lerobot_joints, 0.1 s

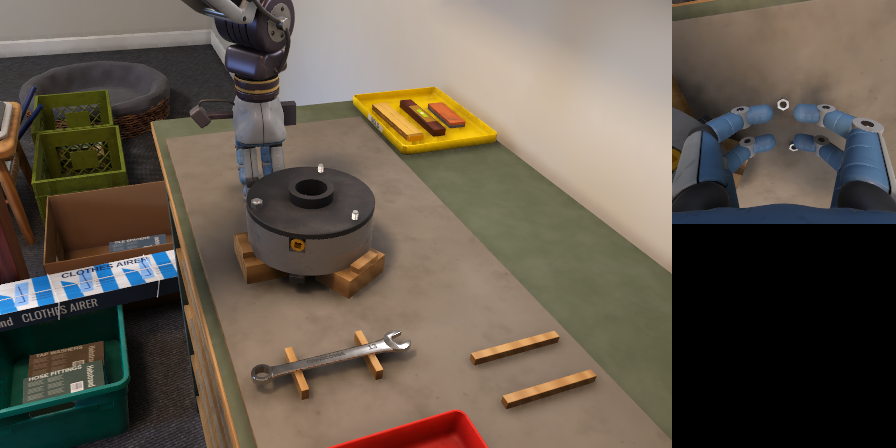R joints -37 35 92 0 53 -48, 794 360 31, 0 0 -100, 9 100 0, 19, tips 18 -18 130, 18 17 130, -18 18 130, -18 -18 130. Torso joints 293. Base. Camera 617 -377 483, 31 77 -56, 94 -35 4
{"j1.pos": -36.9, "j2.pos": 35.1, "j3.pos": 92.2, "j4.pos": 0.2, "j5.pos": 52.8, "j6.pos": -48.1, "grip.pos": 15, "thumb_x.pos": 18.3, "thumb_y.pos": -18.0, "thumb_z.pos": 130.5, "index_x.pos": 18.4, "index_y.pos": 17.4, "index_z.pos": 130.3, "middle_x.pos": -18.4, "middle_y.pos": 17.8, "middle_z.pos": 130.3, "ring_x.pos": -18.4, "ring_y.pos": -17.7, "ring_z.pos": 130.5, "t1.pos": 293.1, "forward.pos": 0.0, "left.pos": 0.0, "turn_left.pos": 0.0}

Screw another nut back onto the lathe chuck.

{"j1.pos": -36.9, "j2.pos": 36.0, "j3.pos": 92.8, "j4.pos": 0.2, "j5.pos": 51.2, "j6.pos": -48.5, "grip.pos": 15, "thumb_x.pos": 18.3, "thumb_y.pos": -16.4, "thumb_z.pos": 130.5, "index_x.pos": 18.4, "index_y.pos": 17.4, "index_z.pos": 130.0, "middle_x.pos": -18.4, "middle_y.pos": 17.7, "middle_z.pos": 130.1, "ring_x.pos": -18.4, "ring_y.pos": -16.7, "ring_z.pos": 130.5, "t1.pos": 293.1, "forward.pos": 0.0, "left.pos": 0.0, "turn_left.pos": 0.0}
